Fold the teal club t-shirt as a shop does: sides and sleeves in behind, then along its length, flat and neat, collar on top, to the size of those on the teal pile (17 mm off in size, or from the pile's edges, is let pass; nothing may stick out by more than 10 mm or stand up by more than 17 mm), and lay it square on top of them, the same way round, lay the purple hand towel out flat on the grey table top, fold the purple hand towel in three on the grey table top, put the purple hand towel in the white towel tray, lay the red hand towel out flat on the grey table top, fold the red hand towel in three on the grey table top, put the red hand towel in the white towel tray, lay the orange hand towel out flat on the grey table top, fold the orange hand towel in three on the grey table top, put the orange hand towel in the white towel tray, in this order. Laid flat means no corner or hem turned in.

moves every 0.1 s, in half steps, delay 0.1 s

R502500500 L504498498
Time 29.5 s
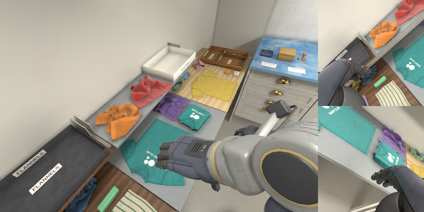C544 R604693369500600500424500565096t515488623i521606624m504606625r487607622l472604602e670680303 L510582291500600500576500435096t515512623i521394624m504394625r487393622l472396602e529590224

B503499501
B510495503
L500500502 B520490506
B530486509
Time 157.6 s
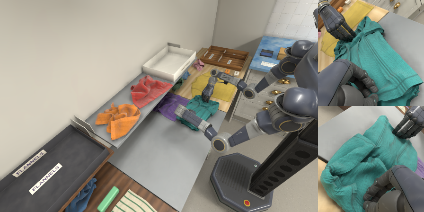C544 R587733498500600500440500420000t515542625i521554626m504552626r487548622l472549610e650684465 L541727439500600500435500424000t516457622i521443625m504444624r487447622l473446609e568676361

Rt500505500m500497500 Lr500501500
Rt501509497i500493498m500497499 Li499509497
Rt502519494i499489496m501494497 Lt501491496
Rt502523492i498487495m501493497
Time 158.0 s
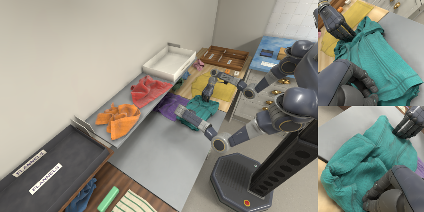C544 R587733498500600500440500420000t514542626i522551626m504549626r487547622l472549610e650684465 L541727439500600500435500424000t516457622i521443625m504445624r487448622l473446609e568676361

Ll500501500
Rt503521492
hold
Lt501491497
hold
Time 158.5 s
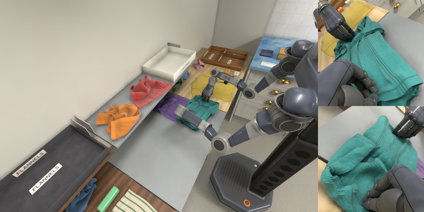C544 R587733498500600500440500420000t514544625i520551626m504549626r487547622l472549610e650684465 L541727439500600500435500424000t516457622i521443625m504445624r487448622l473447609e568676361

hold
Lr500501500
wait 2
R502490500498500502500 L500496498t501491496
R502480500496500504500 L500492498
R502474502496500504500 L500490498
R504476502494500504500i500487495 L500492498
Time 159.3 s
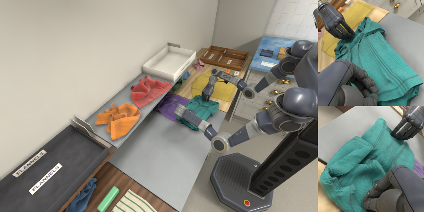C544 R587730499498600497440497420000t514544625i520551626m504549626r487547622l472549610e650684466 L541726439500600500435500424000t516457622i521443625m504445624r487448622l473447609e568676361

R506478502494500504500 L500492498
R506480502494500506500 L502492498
R504480502494500506500t501499499i500499500m500502499r500504500l500504500 L502492496
R506480502494500504500 L500492496
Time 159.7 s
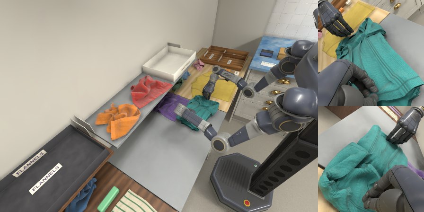C544 R588726499494600493440490421000t514544625i522551626m504549626r487548622l472549609e650684467 L541725439500600500435500424000t516457622i521443625m504445624r487448622l473447609e567676361

R506482504494500504500r500503500
R506484504494500504500t501502499 L500494498
R506486504494500504500t501504499i499498499m500499500
R508486504494502506500 L500496496
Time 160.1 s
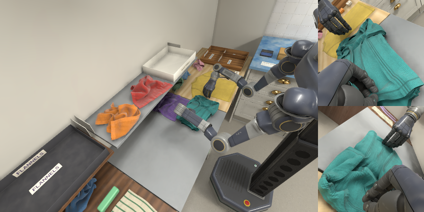C544 R589722500491599488440485421000t514541625i521550626m504550625r487551622l472552610e650683469 L541724439500600500435500424000t516457622i521443625m504445624r487448622l473447609e567676361

R508486506494502506500 L500496496
R510488506492502506500t501504499i500501500 L500496496
R510488506492502506500i501501500 L500496496
R510488508494502506500 L500496496
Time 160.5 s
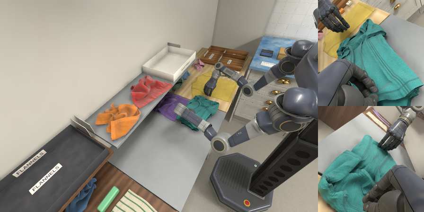C544 R591719502486597483440478423000t514540625i521549625m504550626r487551622l472552610e650683470 L540723439500600500435500424000t516457622i521443625m504445624r487448622l473447609e567676361

R512490508494500504500t501503498i501502500 L498496496
R512490508492500504500t501502499m500501500 L498496496
R512490510492502506500t501503499 L500496496
R514492510494502506500t501504499m500500499 L500496496
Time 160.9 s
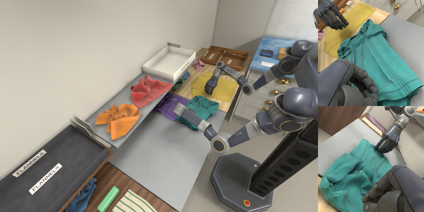C544 R593717504482596477440471425000t514540625i522549625m504550626r487551622l472552610e650682472 L540722438500600500435500424000t516457622i521443625m504445624r487448622l473447609e567676361

R516494510494502506500 L500498494
R514494508494502506500m500499500 L498498494
R508496504
hold
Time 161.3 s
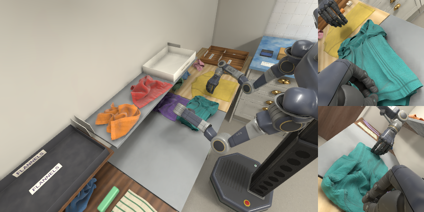C544 R595716506478594474440466427000t514540625i522549625m504550625r487551622l472552610e651681473 L539722438500600500435500424000t516457622i521443625m504445624r487448622l473447609e567676360

hold
hold
R502498498
hold
hold
Rt501503499
hold
hold
Rt501504499
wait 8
Rt501503499
hold
hold
hold
hold
hold
hold
R492504492504498496500i501504501l500501500
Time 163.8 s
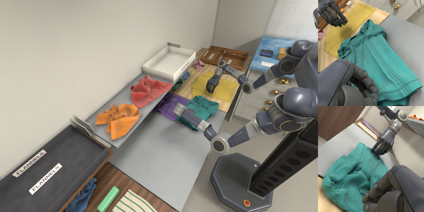C544 R595716506478594474440466427000t514540625i522549625m504550625r487551622l472552610e651681473 L539722438500600500435500424000t516457622i521443625m504445624r487448622l473447609e567676360

R484510484510498492500t500502499i501507502m500501500r500501500l500502500
R484512480512498492500t500494499i501511501m500508500r500508500l500506500
R484512482512498492500t500497500i501506500m500504500r500504500l500504500
R486512484512498490500t500489500i500511499m500511500r500508500l500510500
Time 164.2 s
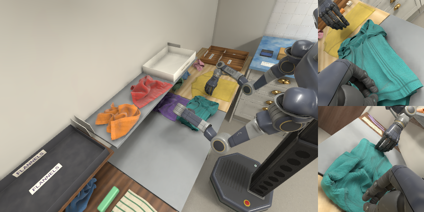C544 R592719503485597481440476424004t514537624i522556626m504555625r487556622l472557609e650682471 L539722437500600500435500424000t516457622i521443625m504445624r487448622l473447609e567676360

R486512484512498490500t501496501i499504500m500504500r500504500l500505500
R488514486512498490500t501490500i499510500m500511500r500509500l501508500
R488514486512498492500t501497500i499503500m500504500r500505500l500504500
R490512488512498492500t500492500i500508500m500509500r500509500l500509500
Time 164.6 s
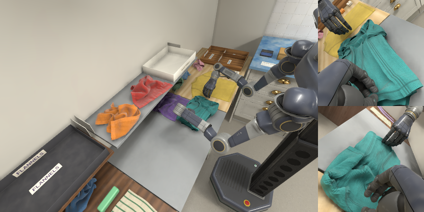C544 R589723500492599490440487421021t515528624i522565626m504564625r487564622l472566610e650683468 L539722438500600500435500424000t516457622i521443625m504445624r487448622l473447609e567676360

R494514490512498492500t500498500i499502500m500503500r500504500l500504500
R494514492512498492500t500493500i500507500m500508500r500508500l500508500
R496514494512498492500
R500514494506498494500
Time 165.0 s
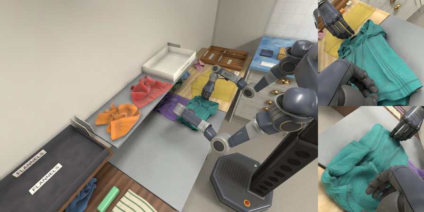C544 R588726499499600499441499420034t514523624i521572626m504572625r487572622l472574610e650684467 L539722437500600500435500424000t516457622i521443625m504445624r487448622l473447609e567676360

R500514496
R500516498
R502516498
R502516498
